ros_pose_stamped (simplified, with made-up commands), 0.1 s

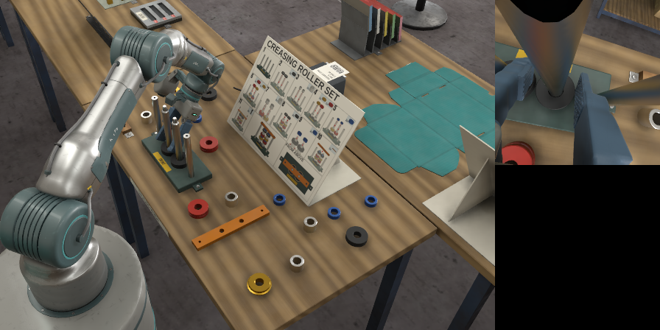R 501 317 54, -64 13 -76, 20 98 0, 58. Base. Camera -122 -680 1111, 49 50 -71, 72 -70 0
pose: {position: {x: 0.5012, y: 0.3169, z: 0.0536}, orientation: {x: -0.096, y: -0.933, z: -0.036, w: 0.344}}
gripper: {position: 0.0576}
base: {forward: 0.0000, left: 0.0000, turn_left: 0.000}

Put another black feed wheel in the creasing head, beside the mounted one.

pose: {position: {x: 0.5031, y: 0.3166, z: 0.0570}, orientation: {x: -0.096, y: -0.933, z: -0.035, w: 0.344}}
gripper: {position: 0.0583}
